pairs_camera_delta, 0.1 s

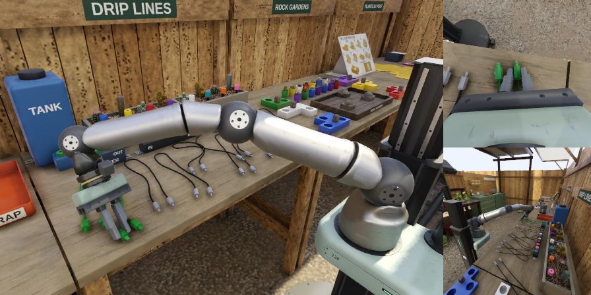R -233 192 636, 40 91 7, -59 32 -74, 16. Camera 495, 2 -88 -48

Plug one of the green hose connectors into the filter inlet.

position x=+3 y=-21 z=-10 rotation rx=+1.2 ry=-0.5 rz=+0.9 grip=-16
